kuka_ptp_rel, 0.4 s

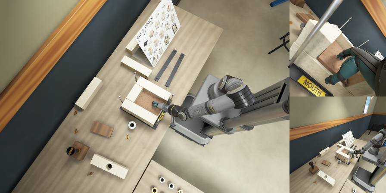R joints -99 27 -38 132 -84 29 144, 347 275 92, 24 0 -97, 97 0 24, 71, tips 13 -2 104, 17 81 105, 3 83 105. Torso joints 580. Base. Camera 302 531 1243, 14 -23 -96, -86 -51 0

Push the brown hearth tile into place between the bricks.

PTP_REL {A1 -0.10, A2 -0.27, A3 0.06, A4 0.09, A5 0.21, A6 0.21, A7 -0.24}
GRIP(66.9)
SET_index({index_x 0.9, index_y -0.7, index_z -0.1})
SET_middle({middle_x 1.3, middle_y -3.7, middle_z 0.7})
